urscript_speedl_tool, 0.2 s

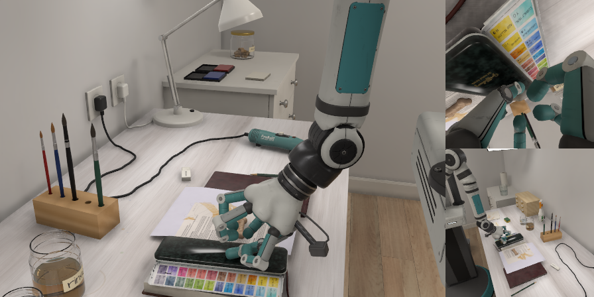R 16 456 652, -62 79 -1, -78 -61 10, 20, tips 0 0 146, 26 -8 109, 16 21 108, -16 22 109, -26 -8 109. Camera 519, 0 38 92, 100 0 0

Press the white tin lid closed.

speedl(in_tool([0.000, -0.024, 0.037, 0.00, 0.00, 0.00]), a=5)
rq_move(222)
set_thumb([0.000, 0.000, 0.000])
set_index([0.000, 0.000, 0.000])
set_middle([0.000, 0.000, 0.000])
set_ring([0.000, 0.000, 0.000])
set_little([0.000, 0.000, 0.000])
